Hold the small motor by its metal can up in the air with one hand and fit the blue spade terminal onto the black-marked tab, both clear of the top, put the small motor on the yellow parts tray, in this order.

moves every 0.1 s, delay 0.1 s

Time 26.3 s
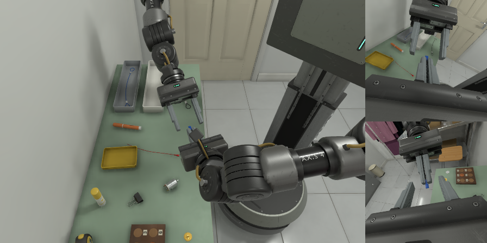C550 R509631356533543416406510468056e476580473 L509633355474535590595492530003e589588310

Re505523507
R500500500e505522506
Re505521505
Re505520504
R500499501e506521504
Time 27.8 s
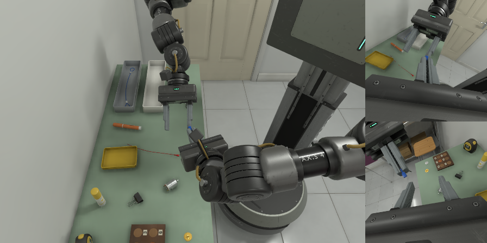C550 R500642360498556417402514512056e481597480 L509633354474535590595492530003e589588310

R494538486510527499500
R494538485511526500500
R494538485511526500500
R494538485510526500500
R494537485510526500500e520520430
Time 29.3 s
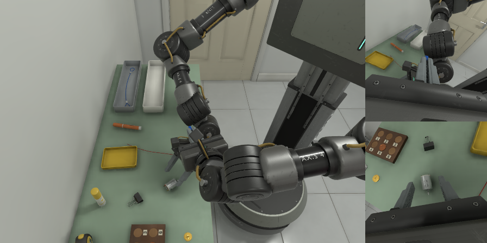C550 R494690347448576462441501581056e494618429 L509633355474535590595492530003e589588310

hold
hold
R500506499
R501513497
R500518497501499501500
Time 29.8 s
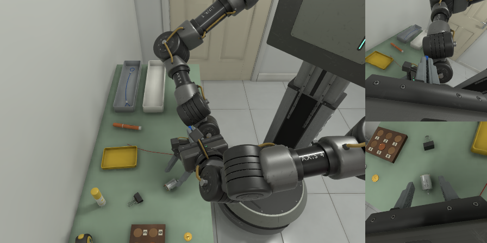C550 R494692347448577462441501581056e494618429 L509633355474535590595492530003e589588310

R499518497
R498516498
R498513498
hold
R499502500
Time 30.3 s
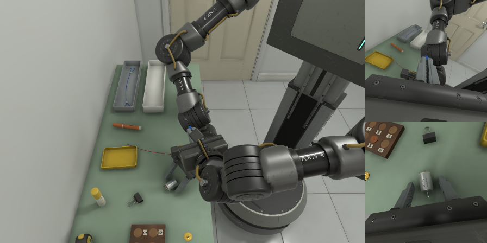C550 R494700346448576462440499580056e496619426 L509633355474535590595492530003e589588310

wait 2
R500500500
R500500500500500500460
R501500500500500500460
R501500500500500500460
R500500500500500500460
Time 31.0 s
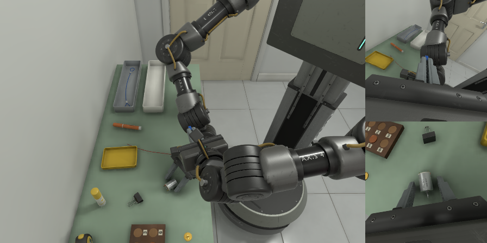C550 R493700346448576462440500580042e496619426 L509633355474535590595492530003e589588310

R500500500500500500465
hold
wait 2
R501487501 L502500499502499497500
R501473502 L503501498504498493500
R502459503 L505502497506496490500
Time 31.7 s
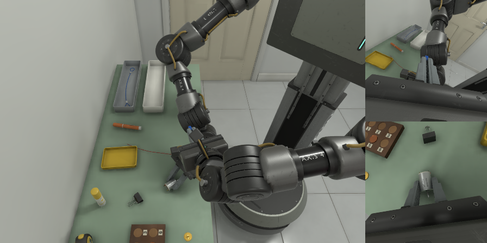C550 R494699346448576462440499580027e495619426 L509633354475534590595491530003e589588310

R504453505500498500500 L506503497507495488500
R505451506500491502500 L507503495507494486500
R507455506499483504500 L508503495508494484500
R508462507498477506500 L508503495509494484500e503509500
R510470508498475506500 L508504495509494484500e504509499
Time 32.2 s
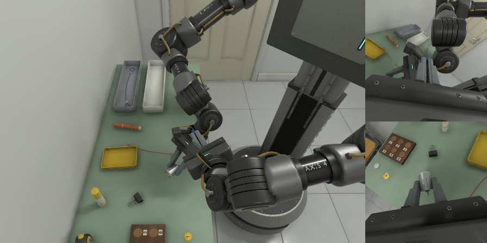C550 R496677348451575455431499573027e491615433 L512634352473529592587467536003e590592309

R511474509498474506500 L507503495509493484500
R511474508498473505500 L507503495508493484500
R512474508498473505500 L508503494508494484500e511511493
R512474508498473506500 L508503495509494484500e512512492
R512474509498473506500 L508504495509494484500e514513491
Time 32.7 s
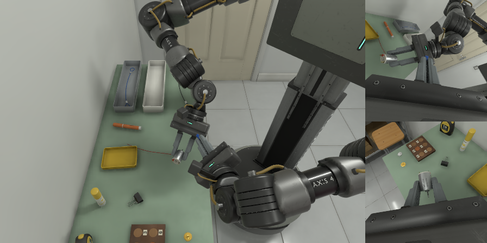C550 R501663352469569435407492537027e481602449 L516636350470523593570439538003e594597307

R512474509498472506500 L507504494509493484500e515514491
R512474509498472506500 L507504494509493484500e516515491
R512476510498473505500 L507504494509493484500
R511476510498475505500 L507503494508494484500
R511478510498477505500 L507504495508494484500
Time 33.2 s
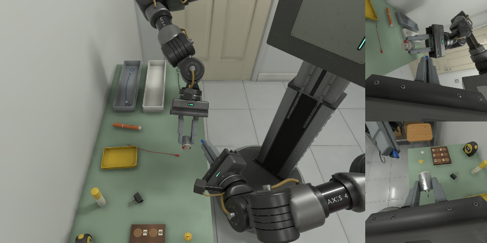C550 R507651357495565424402482491027e477592464 L519638347465518592545417533003e601604303

R509482508499481504500 L507504495508494484500e517515495
R507487506499486503500 L506504497508494485500e517516496
R503492502499492502500 L500504506506495490500
L494504516504497494500
R500500500 L492504520
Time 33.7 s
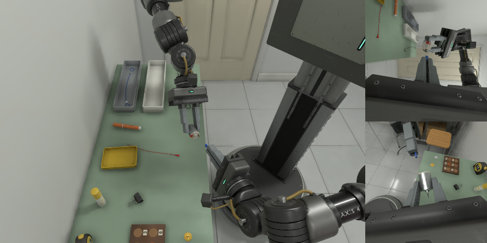C550 R510643361513564424410475464027e477586471 L522640346460515590519405524003e608611302

L493502517
L496501510
hold
L501500499
hold
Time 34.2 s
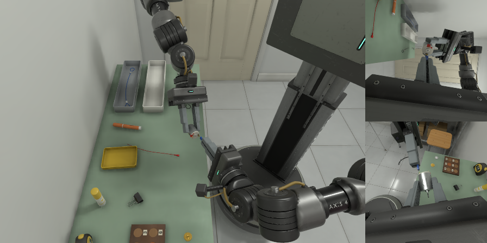C550 R510643361513564424410475464027e477586471 L519641352460515590517404523003e607615305

hold
hold
hold
hold
hold
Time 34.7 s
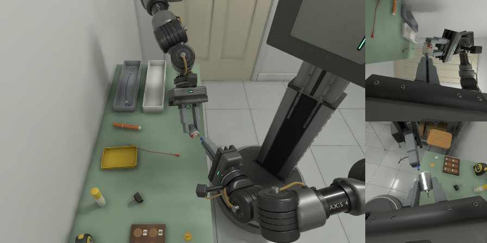C550 R510643361513564424410475464027e477586471 L519641352459515590517404523003e607615305

hold
hold
hold
hold
hold
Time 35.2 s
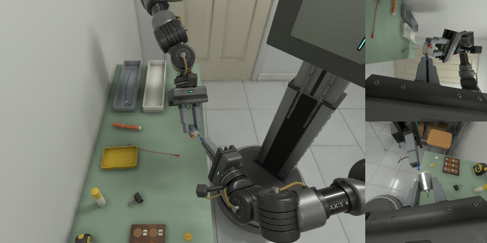C550 R510643361513564424410475464027e477586471 L519641352459515590517404523003e607615305

hold
hold
hold
hold
hold
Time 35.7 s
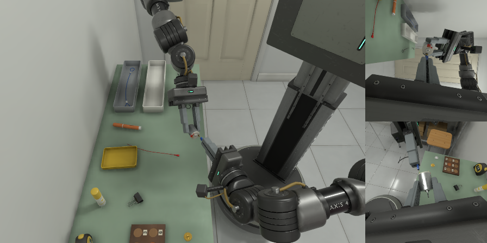C550 R510643361513564424410475464027e477586471 L519641352459515590517404523003e607615305

hold
hold
L499500501
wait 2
L499500501
L499500502
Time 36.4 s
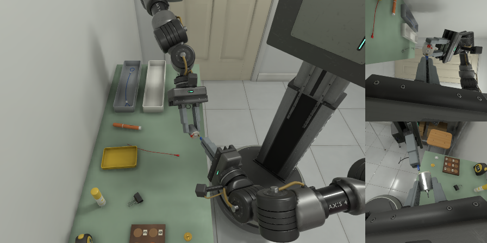C550 R510643361513564424410475464027e477586471 L519642352459515590517404523003e606615305

L499500503
L499500503
L499500503
L499500503
hold
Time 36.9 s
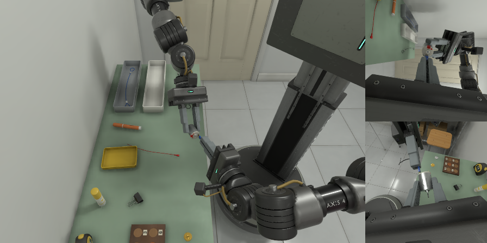C550 R510643361513564424410475464027e477586471 L518642354459515590517404523003e606615306

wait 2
R501499498 L499500503
R502499496 L499501505
R503499495 L499501506
R503498493 L499501507501501501500
R504497492499500499500 L499501509
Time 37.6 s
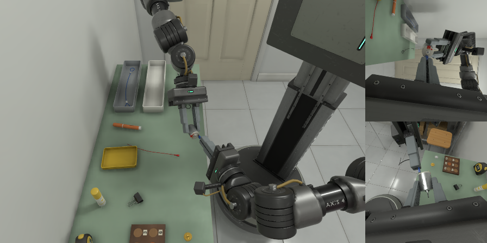C550 R510643361513564425410475464027e477586470 L518642354459515590517404523003e606615306

R504497492 L498501510
R504497491 L498501511
R504497491 L498501511501501500500
hold
hold
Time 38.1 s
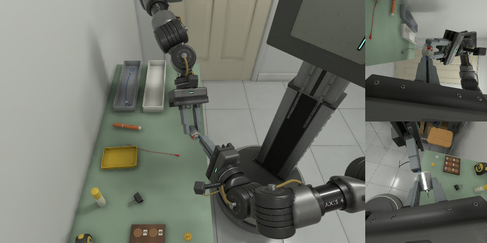C550 R511643360513565425410476463027e476586468 L518642355459513590518404522003e606616307

L498500510
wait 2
R502497495 L498500508499501500500
R501498497 L499499505
R501498499 L499499503499501499500
R500499501 L500499501499501499500
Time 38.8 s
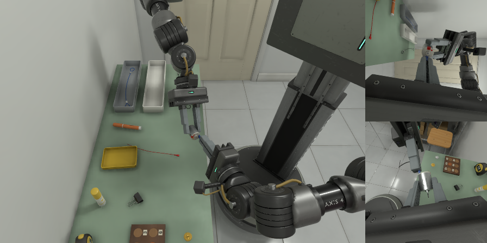C550 R511643360513565425410476464027e476586469 L518642355459514590517404523003e606616307

R499500502 L500499499499500499500
R499500502 L500500497
hold
hold
hold
L500500500500500500500
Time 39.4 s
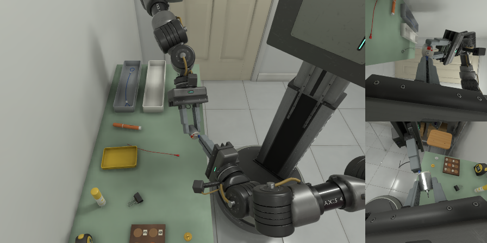C550 R510643360513563424410476464027e477587470 L517642355460515590517404523003e605615307

hold
hold
hold
L500500500
hold
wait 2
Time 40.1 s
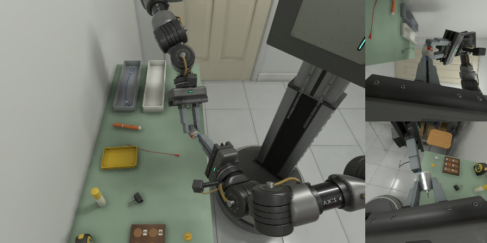C550 R510643360513564424410476464027e477586470 L517642355460515590517404523003e605615307

hold
L501500499500500500527
hold
hold
L500499500
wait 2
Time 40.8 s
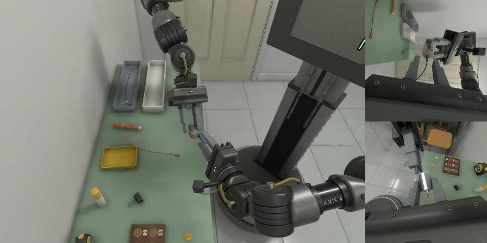C550 R510643361513564424410476464027e477586471 L517642355460515590517404523030e605615307

hold
hold
hold
hold
L502499497
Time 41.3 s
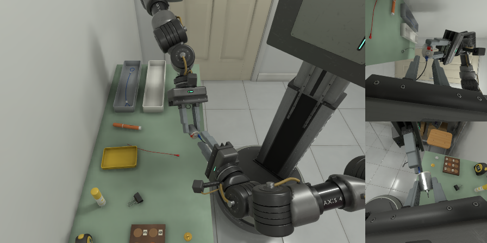C550 R510643361513564424410476464027e477586471 L517642355460515590517404523030e605615307

L505498490499500500500
R498501506 L507497482
R492503518 L509497479
R485506524500506499500 L511496477
R477508522500515497500 L512495475
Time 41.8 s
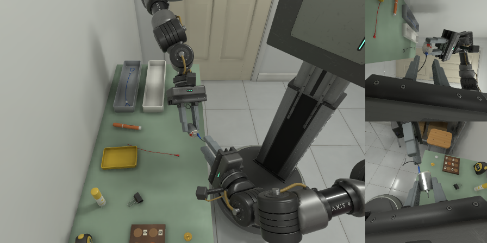C550 R509644363513564424410476464027e477586474 L520641349460516590517404524030e607612304

R473510515500522496500 L513495473
R472512509501526496500 L514496472
R472512507501528495500 L514497474e512488485
R472511506500528495500 L512496477e510489488
R472512508500528495500 L510497482e507491492
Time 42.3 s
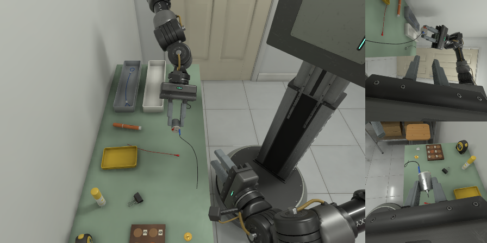C550 R496649371490564424402483498027e479589482 L526639336460516590517404524030e611607297

R473512509500528495500 L507497486e503492496
R472512509501528495500 L505498491500500500500e503495497
R473512508501528495500 Le502498499
R474512508501528495500 L501500499
R475512508501528495500
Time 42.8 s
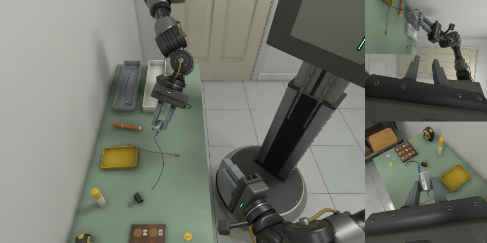C550 R482655375462567436411491544027e479592477 L529638330460516590517404524030e613604294

R474512509501528495500
R473512510501528495500
R474512510501528495500e498500458
R474512510501528495500
R473516508502528496500
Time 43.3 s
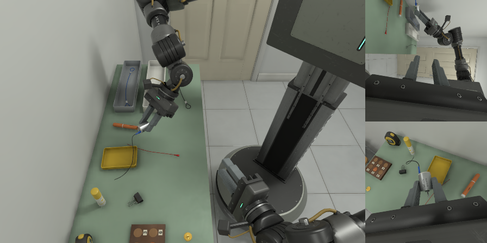C550 R468662380442572463444499583027e477593458 L529638330460516590517404524030e613603294

R470523506502526496500
R469533501501521496500
R468542494501513497500
R470546489500506499500e507516487
R472546487500502500500e507514485
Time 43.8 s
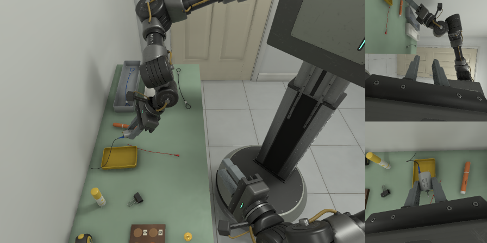C550 R455675380438577485475499597027e480598448 L529638330460516590517404524030e613603294

R476540487
R481532489
R488521492
hold
hold
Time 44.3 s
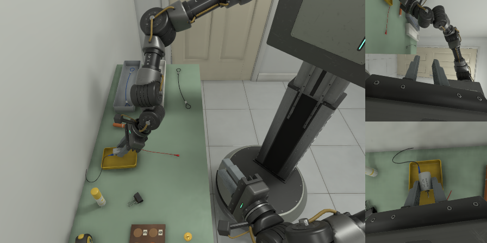C550 R443693375437577486478499597027e483605441 L529638330460516590517404524030e613603294

hold
hold
hold
R501502499
R502504499
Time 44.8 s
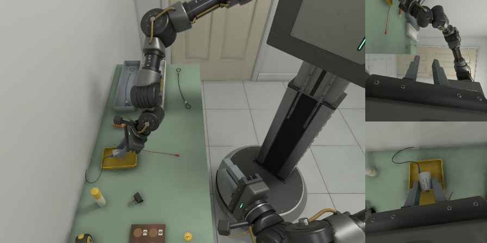C550 R443693375437577486477499597027e483605440 L529638330460516590517404524030e613603294

R504505499499499500500
R504504498
R503504498
R502505499
R501505500
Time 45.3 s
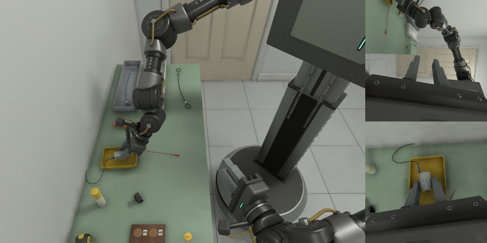C550 R445696374438577485476500597027e484606440 L529638330460516590517404524030e613603294

R501505499
R501505499
R501506500
R500505501
R500505500
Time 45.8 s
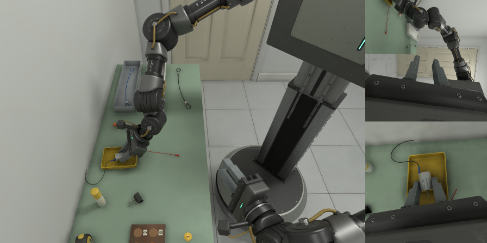C550 R445699374438577485476500597027e485608439 L529638330460516590517404524030e613603294

R500500500
hold
hold
hold
hold
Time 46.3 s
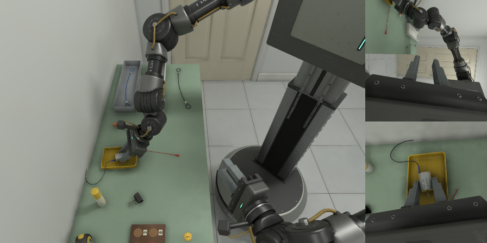C550 R445699374438577485476500597027e485608439 L529638330460516590517404524030e613603294

hold
R500500500500500500511
hold
hold
hold
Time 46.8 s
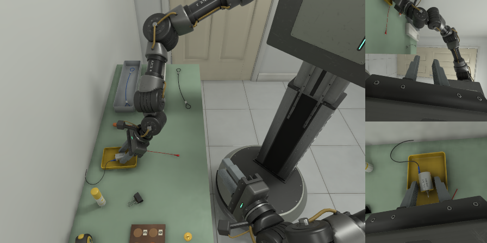C550 R445699374438577485476500597038e485608439 L529638330460516590517404524030e613603294

hold
hold
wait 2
R501498501
R504488501
R508475502
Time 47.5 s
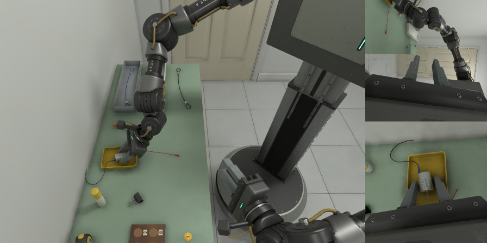C550 R445699374438577485476500597038e485608439 L529638330460516590517404524030e613603294

R512463503
R516455504
R517451504
R517453504
R514461503
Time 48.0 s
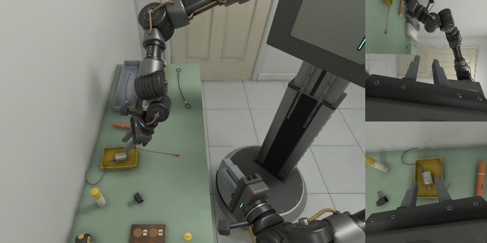C550 R452678375438576484476501597038e481600445 L529638330460516590517404524030e613603294

R510470502
R505484502
R502494501
hold
hold
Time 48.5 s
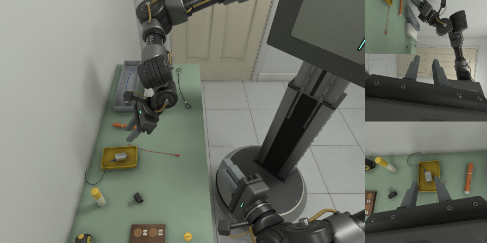C550 R456668376438576484476500597038e480598444 L529638330460516590517404524030e613603294

hold
hold
hold
hold
hold
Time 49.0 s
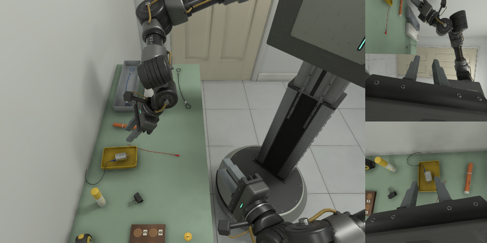C550 R456668376438577485476500597038e480598444 L529638330460516590517404524030e613603294

hold
hold
hold
hold
hold
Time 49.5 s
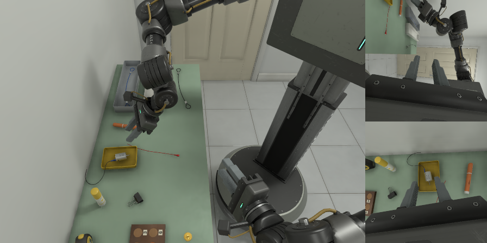C550 R456668376438577485476500597038e480598444 L529638330460516590517404524030e613603294

done
